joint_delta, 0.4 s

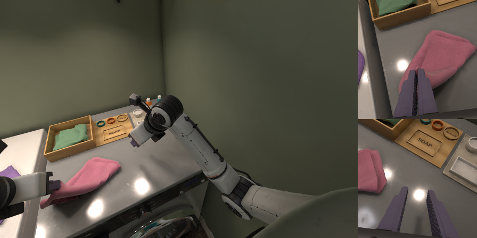R joints 30 6 -23 110 18 -97 6, 555 -77 103, 54 26 -80, 44 -90 0, 36. L joints 99 55 -109 127 -125 65 -107, 489 188 106, 53 -9 -84, -16 -99 0, 4. Torso joints 395. Head -27 40. Camera 146 -39 524, 68 -35 -64, -46 -89 0

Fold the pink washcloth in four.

R543453456435505509485500 L458513476472512481478499 E501499
